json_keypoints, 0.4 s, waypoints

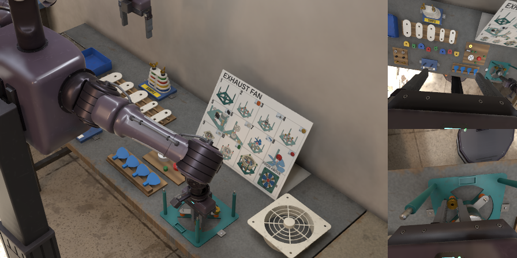R 295 -366 41, 0 0 -100, 8 100 0, 23. L 510 114 467, 0 0 -100, 0 -100 0, 110. Base. Camera -576 -1173 1452, 55 52 -65, 68 -73 -1
{"right": {"points": [295.1, -365.9, 160.5, 293.0, -386.8, 40.5, 296.5, -344.2, 40.6]}, "left": {"points": [510.5, 114.2, 586.7, 510.4, 49.4, 466.7, 510.4, 179.4, 466.8]}, "base": [0.0, 0.0, 0.000]}

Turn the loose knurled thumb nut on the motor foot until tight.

{"right": {"points": [295.2, -366.1, 160.8, 305.3, -393.0, 40.8, 285.3, -338.9, 40.8]}, "left": {"points": [510.8, 114.3, 586.7, 510.6, 49.5, 466.6, 510.7, 179.5, 466.8]}, "base": [-0.1, -0.1, 0.000]}
